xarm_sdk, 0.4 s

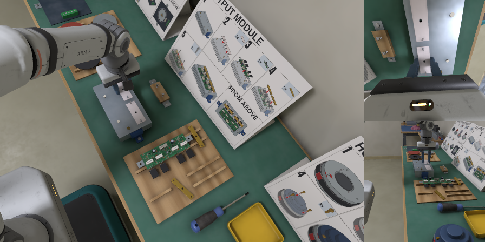R 500 270 903, 1 0 -100, -100 0 -1, 29. Camera 389 -139 1581, 29 29 -91, 85 -51 11
arm.set_servo_cartesian([499.8, 269.8, 903.3, -179.6, 0.2, -90.2])
arm.set_gripper_position(225)

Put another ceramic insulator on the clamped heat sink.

arm.set_servo_cartesian([499.9, 269.8, 903.0, -179.6, 0.2, -90.1])
arm.set_gripper_position(310)
